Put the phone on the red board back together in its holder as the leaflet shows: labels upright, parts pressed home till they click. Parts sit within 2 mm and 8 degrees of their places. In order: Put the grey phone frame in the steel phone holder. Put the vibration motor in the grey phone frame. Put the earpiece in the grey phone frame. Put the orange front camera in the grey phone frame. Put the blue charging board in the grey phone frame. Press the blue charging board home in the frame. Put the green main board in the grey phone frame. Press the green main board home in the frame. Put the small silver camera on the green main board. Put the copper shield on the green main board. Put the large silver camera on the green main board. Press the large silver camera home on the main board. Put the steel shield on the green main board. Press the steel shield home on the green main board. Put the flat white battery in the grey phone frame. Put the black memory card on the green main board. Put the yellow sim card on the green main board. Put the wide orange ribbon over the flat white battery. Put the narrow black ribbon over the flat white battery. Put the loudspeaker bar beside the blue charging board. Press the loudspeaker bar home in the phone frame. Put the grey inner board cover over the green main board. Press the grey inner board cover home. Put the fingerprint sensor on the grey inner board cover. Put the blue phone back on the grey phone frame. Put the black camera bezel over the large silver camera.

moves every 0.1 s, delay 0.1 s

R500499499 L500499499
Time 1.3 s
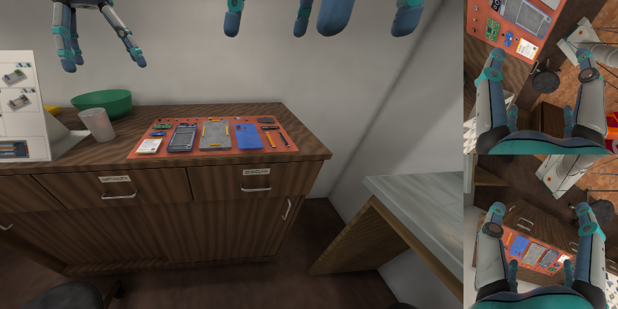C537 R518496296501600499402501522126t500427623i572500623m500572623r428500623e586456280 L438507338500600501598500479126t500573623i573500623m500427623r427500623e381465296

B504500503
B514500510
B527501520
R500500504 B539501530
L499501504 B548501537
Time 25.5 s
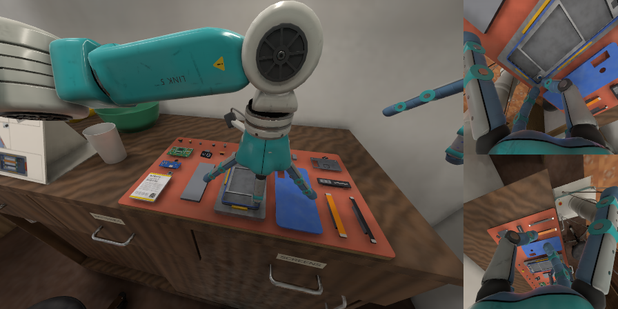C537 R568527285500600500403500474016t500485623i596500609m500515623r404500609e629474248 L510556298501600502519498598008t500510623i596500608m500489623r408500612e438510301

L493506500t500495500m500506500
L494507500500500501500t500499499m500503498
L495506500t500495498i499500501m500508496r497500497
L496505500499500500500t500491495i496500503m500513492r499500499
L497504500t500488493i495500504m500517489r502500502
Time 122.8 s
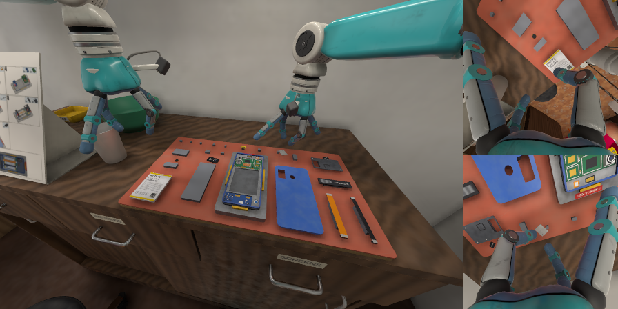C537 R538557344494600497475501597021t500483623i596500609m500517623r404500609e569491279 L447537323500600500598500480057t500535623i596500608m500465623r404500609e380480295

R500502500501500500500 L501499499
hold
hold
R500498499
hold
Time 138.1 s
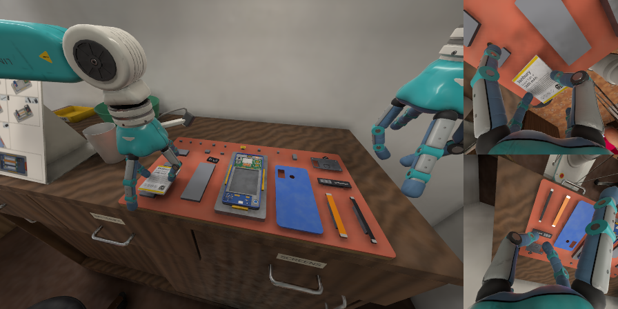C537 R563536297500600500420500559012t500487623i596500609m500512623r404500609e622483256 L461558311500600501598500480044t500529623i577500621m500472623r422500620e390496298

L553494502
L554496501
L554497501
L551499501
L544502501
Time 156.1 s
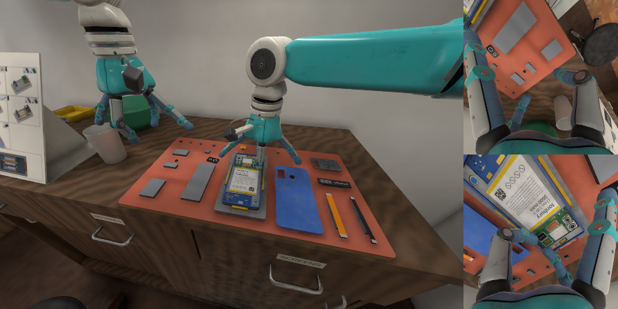C537 R516561325500600501515499599015t500486612i594500610m500514612r406500611e569500276 L453537322500600500488500401055t500534623i596500609m500466623r404500609e385477300

hold
Ri501500499r499500499
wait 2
Lt500502501m500498501
Lt500511503m500489503
Lt500524503m500475503
Lt500529500m500467499
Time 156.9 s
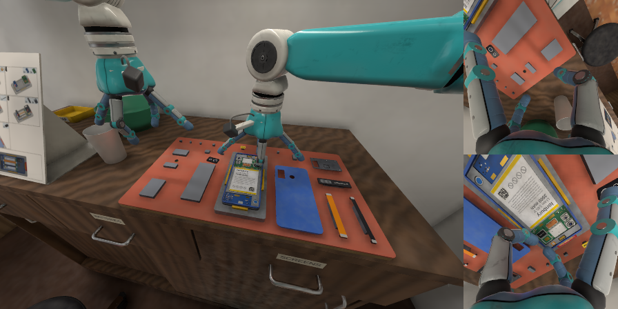C537 R516559325500600501515499599015t500486612i596500609m500514612r404500608e569499277 L453537322500600500488500401061t500538625i596500609m500463625r404500609e385477300

Lt500525498m500472497
Lt500517496
hold
hold
Lt500501500
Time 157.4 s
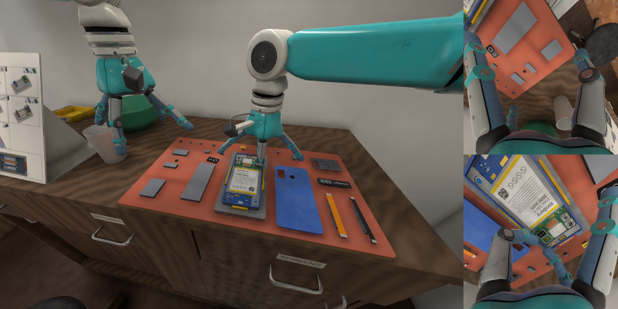C537 R516559325500600501515499599015t500486612i596500609m500514612r404500608e569499277 L453537322500600500488500401126t500572623i596500609m500428624r404500609e385477300

R502495498t500492500m500508500 L500500499t500489501m500508500
R507488495t500484500m500516500 L500502499t500486500m500512499
R517482490500501500500t500481504m500523508 L502504500m500510499
R529479483t500477511m500526512e539494496 L504504501t500493499m500510499
R539479478500501500500t500476510m500525509 L506504502500501500500t500495500m500511500
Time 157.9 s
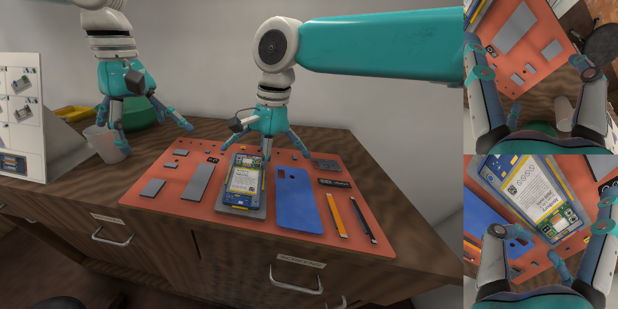C537 R519555323501600501515499599042t500472613i596500609m500527614r404500608e575498276 L454538322500600500488500401108t500560623i596500609m500439623r404500609e385477300

R544480475499502500500m500516504 L508503503t500495500m500512500
R546481474 L510503504t500495500m500512500
R547481473499501500500 L511503505t500493500m500512497
R547482474500501500500 L513504506t500492500m500512494
R547483473500502500500 L515504507500501500500t500492500m500513490
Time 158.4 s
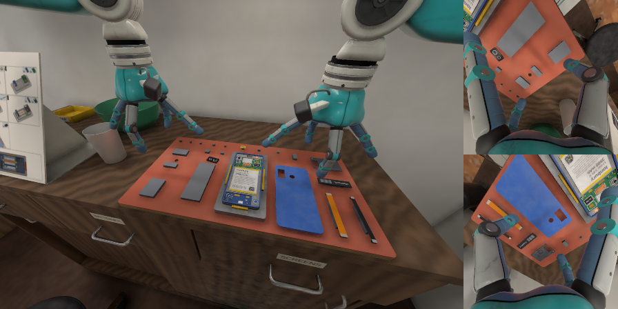C537 R543545310500600501518499598090t500448623i596500609m500551623r404500608e601495268 L458541324500600500487500401083t500552623i596500609m500455623r404500609e390480302

R545484474499502500500 L516503508t500492499m500512491
R540485477e535485473 L517503509t500493497m500511494
R531488482e527487477 L517504508t500491493m500511497
R521492488500501500500 L516504508501501500500t500489490m500510499
R512495493 L516503509t500488491m500513499
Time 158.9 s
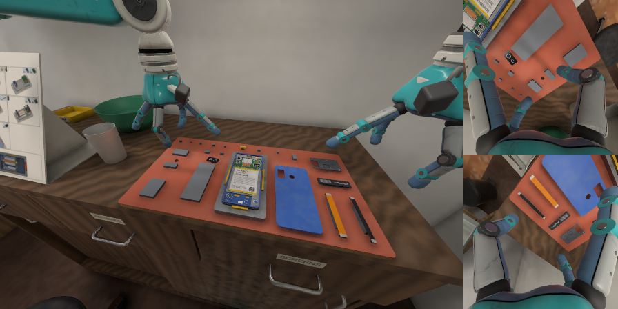C537 R565537297500600500520500598090t500448623i596500609m500551623r404500608e622489254 L467544329500600499486499401052t500539620i596500609m500474612r404500609e399483306

R505497497 L517502509t500491495m500510500
L517503508t500493498m500505500
L517503508500501500500t500495500m500504500
L517503508t500495500
L517503508t500493500
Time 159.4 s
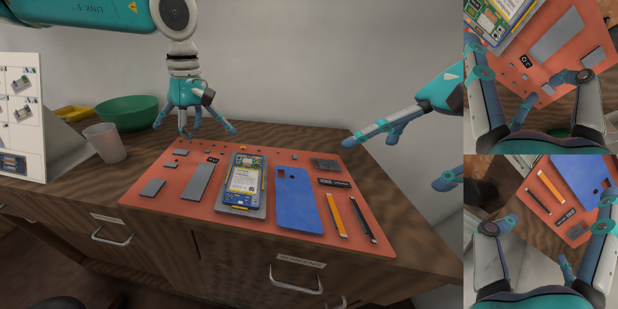C537 R568537296500600500521500598090t500448623i596500609m500551623r404500608e624489251 L476546334500600500485500401025t500524611i596500609m500486611r404500609e409485309

L517503508
L517503508501501500500t500495500
L516503508t500495500
L516502508t500497500
L517503508500501500500t500498498m500503497r501500501
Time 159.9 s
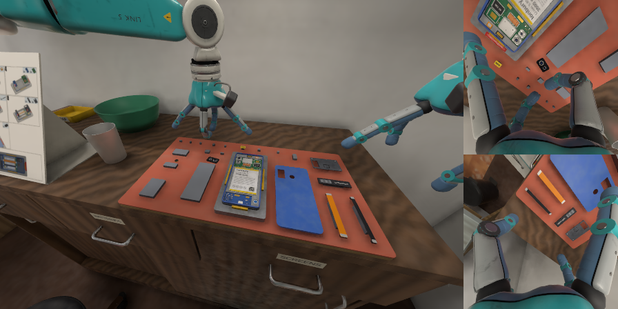C537 R568537296500600500521500598090t500448623i596500609m500551623r404500608e624488251 L486548339500600500484500401015t500516612i596500609m500487611r404500609e420486311

L517503508t500498500m500499500r499500500
L517503508m500499500
L516503509
L516504508501501499500
L517505508
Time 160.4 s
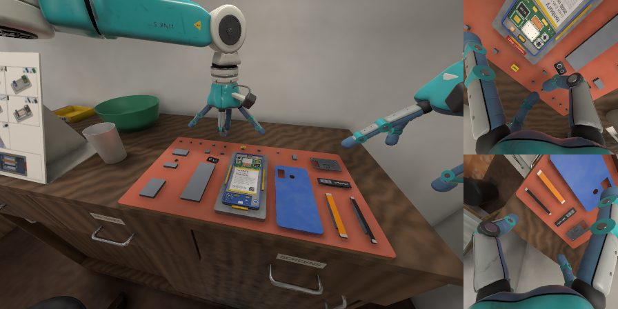C537 R568537296500600500521500598090t500448623i596500609m500551623r404500608e624488251 L495551344499600500483500401012t500513611i596500609m500487611r403500608e431487311

L516505507
L515504507
L513504506500501500500
L510504505
L508504504
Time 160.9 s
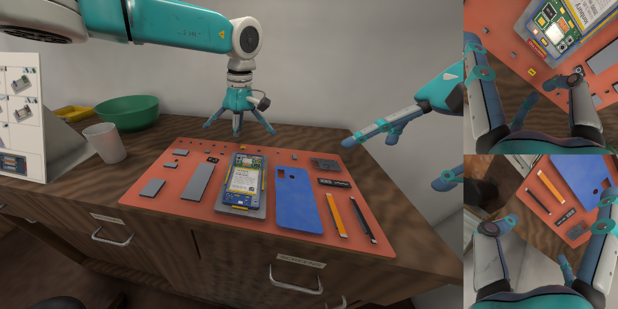C537 R568537296500600500521500598090t500448623i596500609m500551623r404500608e624488251 L502554348500600500482500402012t500513611i596500609m500487611r404500608e443488309

L506504502
L504504501
L503504500
L501504500
L500503500
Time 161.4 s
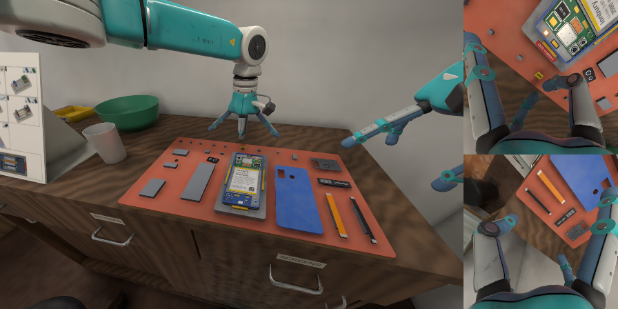C537 R568537296500600500521500598090t500448623i596500609m500551623r404500608e624488251 L506557350500600500481500402012t500513611i596500609m500487611r404500608e449489308

L500502499
hold
hold
hold
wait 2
L500507499501500500500
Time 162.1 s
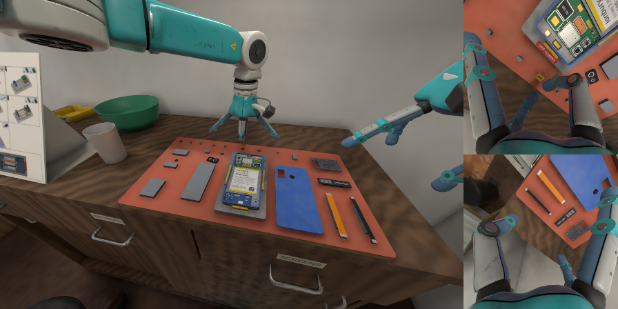C537 R568537296500600500521500598090t500448623i596500609m500551623r404500608e624489251 L506558351500600500481500402012t500513611i596500609m500487611r404500608e450490307

L500515500
L500517500
L500515499501501501500
L501512499
L500508499
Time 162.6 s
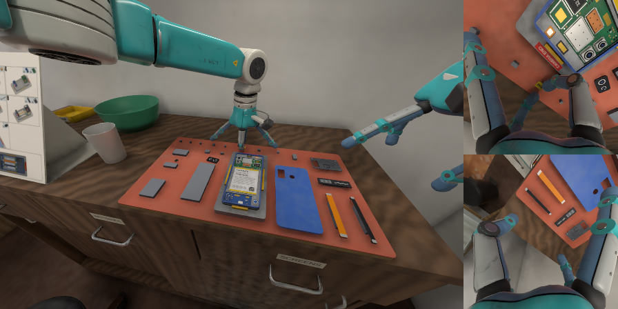C537 R568537296500600500521500598090t500448623i596500609m500551623r404500608e624489251 L506566351499600502480501402012t500513611i596500609m500487611r404500608e453494305

L500503499
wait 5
Lt500501500
L500499499
hold
hold
Lt500496500m500504500
Lt500495500
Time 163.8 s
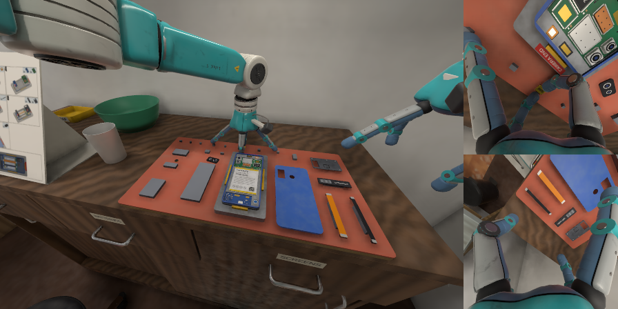C537 R568537296500600500521500598090t500448623i596500609m500551623r404500608e624489251 L506568351499600502480501402012t500513611i596500609m500487611r404500608e454495304

Lm500505500
L499499499t500500499m500502499
Lt500498497i498500501m500505496r503500502
Li495500504m500506495r505500504
Lt500497499i495500504r505500504
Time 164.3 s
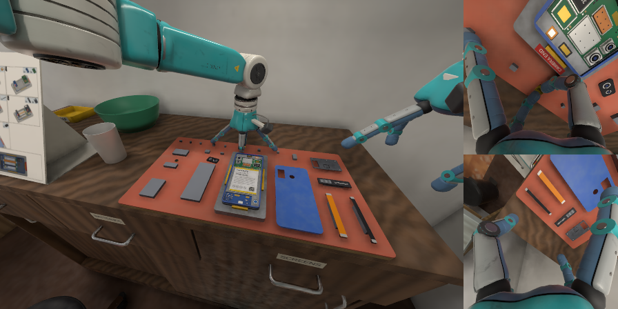C537 R568537296500600500521500598090t500448623i596500609m500551623r404500608e624489251 L507568351499600502480502402007t500510610i595500609m500490611r404500609e454495304

Li495500504m500505498r505500504
Li495500504r505500504
Li494500504m500505497r505500504
Li494500504r505500504
hold
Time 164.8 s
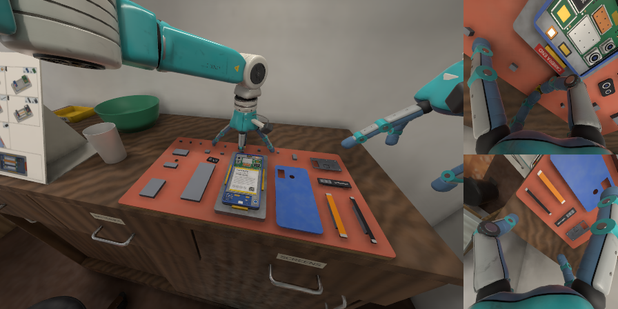C537 R568537296500600500521500598090t500448623i596500609m500551623r404500608e624489251 L506568351499600502480502402006t500509611i588500615m500490611r408500612e454495304

L500498499i495500503r505500504
L500495499
L500492498
L501489497t500497498i497500502m500504498
L503485492t500498499i497500501
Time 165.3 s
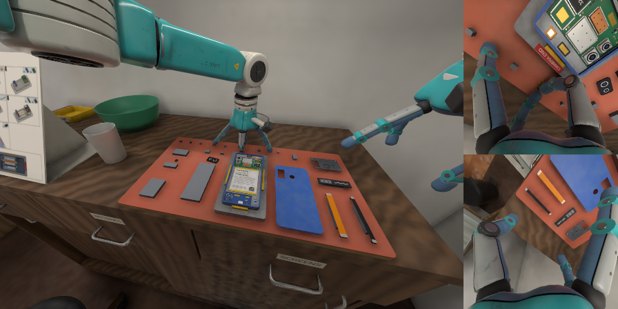C537 R568537296500600500521500598090t500448623i596500609m500551623r404500608e624488251 L506567351499600502480501402000t500507610i582500619m500494608r412500615e453494305

L505483484i498500501m500502500
L509484472t500497502i516500489m500501503r491500492
L513488462m500502503e488502502
L514495461t500497501m500503502r492500493
L511501468499500499500t500498498i504500497m500503498r497500498
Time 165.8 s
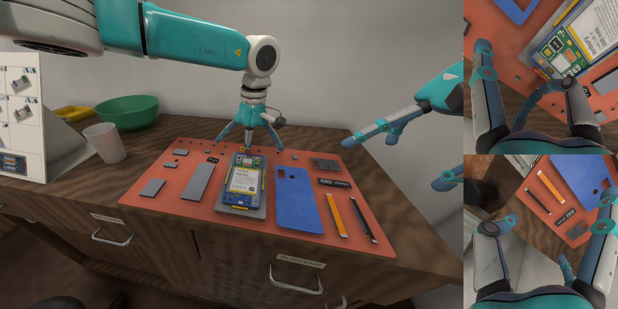C537 R568537296500600500521500598090t500448623i596500609m500551623r404500608e624488251 L511560339499600502480502402000t500505612i591500613m500494611r408500612e447492307

L506504480t500496497i499500501m500505497r502500502
Li497500503r505500504
Li497500503r505500504
Li497500502r505500504
L500495499t500498498m500503498
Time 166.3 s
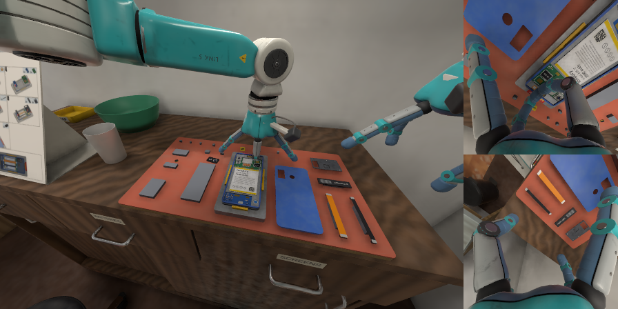C537 R568537296500600500521500598090t500448623i596500609m500551623r404500608e624489251 L514561331500600501480501402000t500505612i593500611m500495612r408500612e447494307

L500488499t500503499i502500498m500498499r499500500
L499483499t500510499i504500497m500491499r495500496
L499482499t500512500m500488500r494500495
L500486499t500509500r497500497
Li503500497r497500497
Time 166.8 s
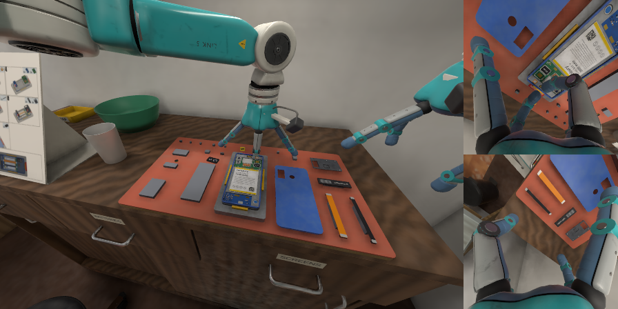C537 R568537296500600500521500598090t500448623i596500609m500551623r404500608e624489251 L514556331500600501480501402011t500513611i591500613m500489610r408500612e445491308

Lt500501500i503500497r497500497
Li503500497
Lr494500495
L500498499
Lr497500497
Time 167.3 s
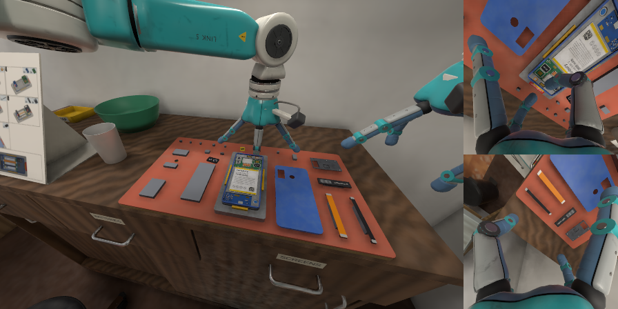C537 R568537296500600500521500598090t500448623i596500609m500551623r404500608e624489251 L514554331500600501480501402021t500517611i592500612m500483611r406500611e445491308

hold
Lr499500499
Lt500501501m500499501r497500497
Lt500510508m500490508r497500497
Lt500527513m500470514r497500497
Lt500544512i502500498m500458512
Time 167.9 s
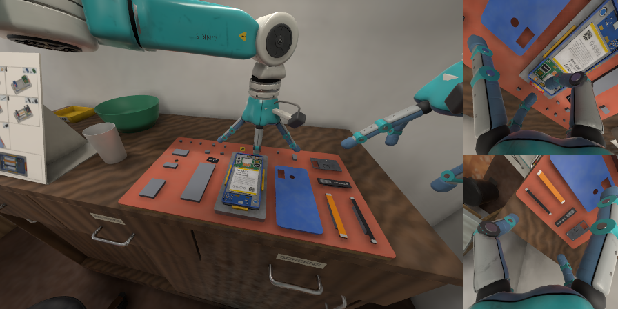C537 R568537296500600500521500598090t500448623i596500609m500551623r404500608e624489251 L514554331500600501480501402025t500520614i592500612m500481614r406500610e446490308

Lt500543504i504500496m500455503
Lt500530498
Lt500514497m500484497
hold
hold
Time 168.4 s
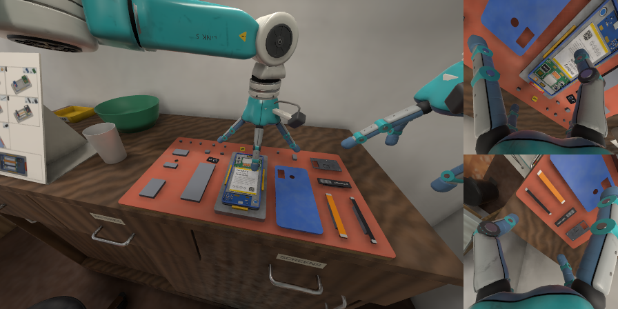C537 R568537296500600500521500598090t500448623i596500609m500551623r404500608e624489251 L514554331500600501480501402126t500572624i592500612m500429624r406500610e446490308

L499497500500498500500t500492500m500507500r498500498
L499496501500496500500t500487500m500512500
L499497502500495501500m500511500
L499498502500494501500t500491499m500510499
L499498502501492500500t500494500m500511500
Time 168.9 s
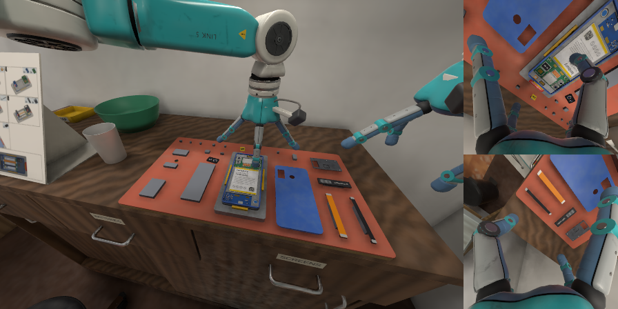C537 R568537296500600500521500598090t500448623i596500609m500551623r404500608e624489251 L514553331500600501484501401113t500563624i592500612m500437624r406500611e446490308

L498498503501491500500t500495500m500511500
L498499504500490501500t500495500m500512500
L498499504500488501500t500494500m500511500
L498499504500487501500t500493500m500512500
L497500505500486501500t500492500m500512500
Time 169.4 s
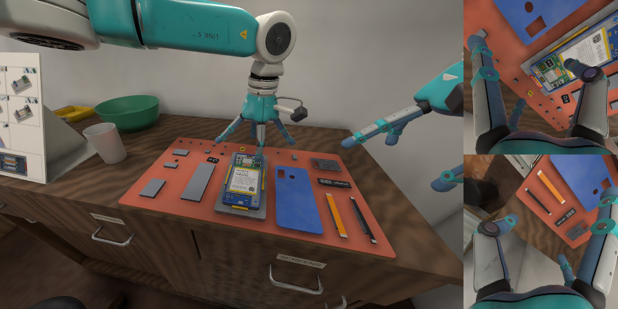C537 R568537296500600500521500598090t500448623i596500609m500551623r404500608e624489251 L513553333498600501500501400087t500553623i592500612m500453623r406500611e446490308

L498500505500486501500t500492500m500512500
L498500505500486501500t500492500m500512500
L498499505499486501500t500489500m500513500
L497499506499487501500t500488500m500513500
L497500506500487501500t500488500m500511500
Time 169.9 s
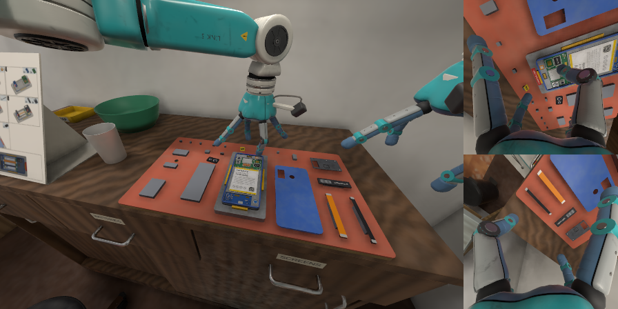C537 R568537296500600500521500598090t500448623i596500609m500551623r404500608e624489251 L511554337496600500529501404055t500539623i592500612m500471624r406500611e448490308

L498500505500486501500t500487500m500506500
L498500505500486501500t500487500m500504500
L498500505500486501500t500498499m500505498
L497500505499486501500t500496498i502500498m500510496r499500499
L497500505499487501500t500498499i504500497m500502499r497500497
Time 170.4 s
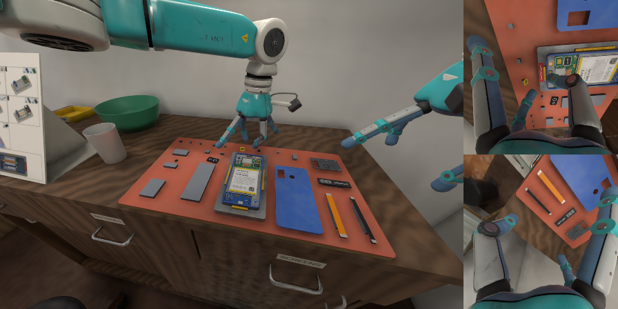C537 R568537296500600500521500598090t500448623i596500609m500551623r404500608e624489251 L510555340495600498550501414027t500522624i592500612m500482624r406500611e450490307

L498500506500487501500t500493499i503500498m500504498r498500498
L498500506500486501500t500494498i499500500m500504498r501500501
L498500505499486501500t500495499i497500503r503500503
L497500505499486501500t500502501i503500497m500496502r496500497
L497500505500487501500t500500501i503500498m500499501r496500497
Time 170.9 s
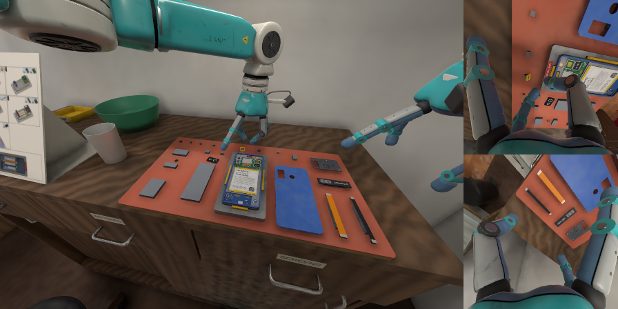C537 R568537296500600500521500598090t500448623i596500609m500551623r404500608e624489251 L509555344494600494573500431012t500515621i592500612m500490620r409500613e453490306

L497500505500487501500t500502502i504500496m500493503r495500496
L498501505499486500500
L498501505499486500500
L498501506499487501500i503500497
L498500506499487501500i503500497
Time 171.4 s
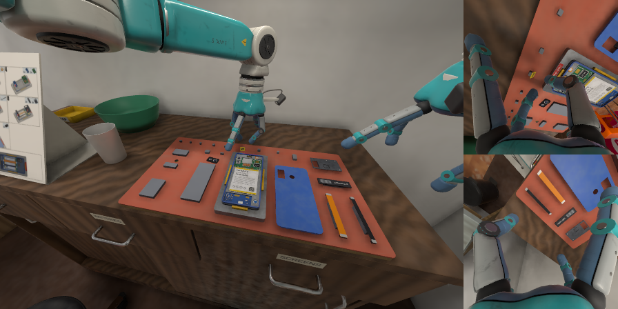C537 R568537296500600500521500598090t500448623i596500609m500551623r404500608e624489251 L508557347495600492587500450020t500517623i594500611m500484623r404500609e456490305

L498500504500488500500
L497501504500489500500
L497502504499490500500
L499501502499492500500
L499501501500494500500
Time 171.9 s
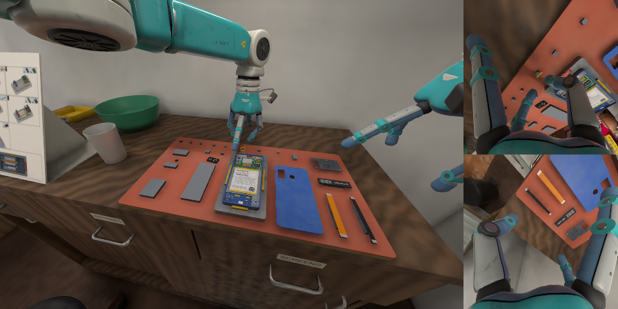C537 R568537296500600500521500598090t500448623i596500609m500551623r404500608e624489251 L506558350496599489596500473021t500518623i593500612m500483623r404500609e461490303

L499501502500495500500
L499502501500496500500
L500501500
hold
hold
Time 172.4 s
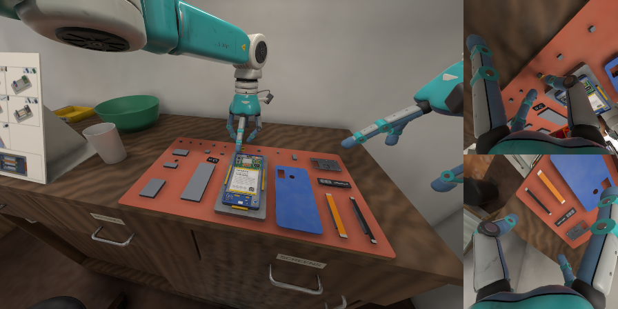C537 R568537296500600500521500598090t500448623i596500609m500551623r404500608e624489251 L506559351498599488598500481021t500518623i593500612m500483623r404500609e464490301

hold
hold
hold
L499507497500499500500
L498515495
L499516495500499500500e516506489
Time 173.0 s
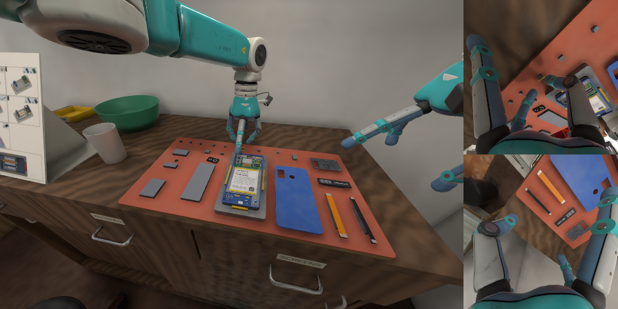C537 R568537296500600500521500598090t500448623i596500609m500551623r404500608e624489251 L506562350498599488598500481021t500518623i593500612m500483623r404500609e465490301

L499511496e526501485
Le518499489
L499500498
hold
hold
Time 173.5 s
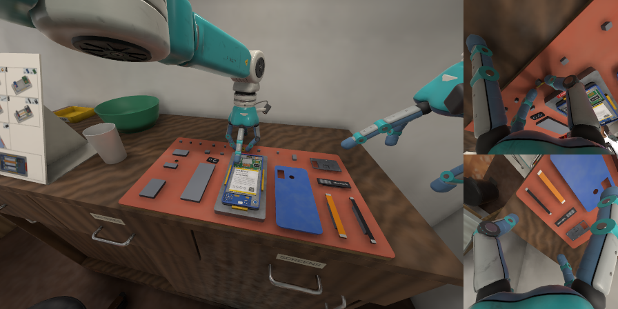C537 R568537296500600500521500598090t500448623i596500609m500551623r404500608e624489251 L506566349498599488598500482021t500518623i593500612m500483623r404500609e472492296

hold
L499499500t500495500m500504500
Lm500505500e487504508
Lt500494500m500505500
Lt500498499m500502499
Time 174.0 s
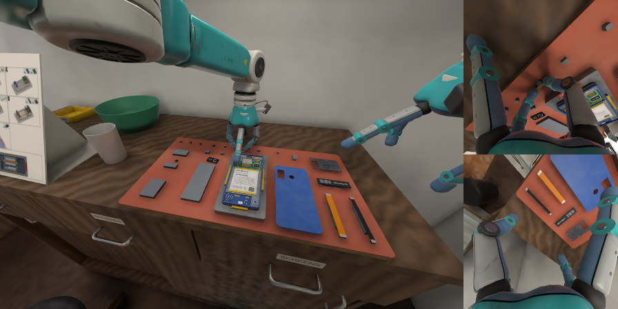C537 R568537296500600500521500598090t500448623i596500609m500551623r404500608e624489251 L506566350498599488598500482014t500514623i593500612m500486623r404500609e470492297

Lt500495498i502500498m500506497r501500501
Lt500494497i499500501m500508496r504500504
Li497500502r506500505
Li497500502r506500505
L500498499i497500502r505500504
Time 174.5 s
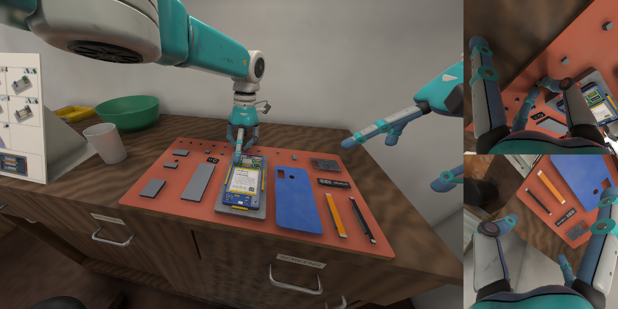C537 R568537296500600500521500598090t500448623i596500609m500551623r404500608e624489251 L506566350498599488598500482010t500512623i590500614m500488622r408500612e469492298

L501496500i495500503r505500503e495500503
L501492500i494500504r503500502e488501509
L500489499r502500501e481501512
L500486494t500499500i496500502m500503499r503500502e472501516
L500484486i499500500r502500501e465500518
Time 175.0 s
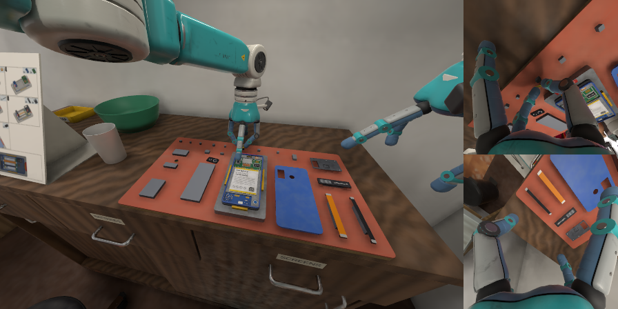C537 R568537296500600500521500598090t500448623i596500609m500551623r404500608e624489251 L506563349498599488598500482007t500510622i584500618m500489622r414500616e464492300

L500484480i502500499e466499515
L501486469t500498499i503500498m500504498e467503511
L502489459i503500498r499500499
L502493452500501500500
L502497448
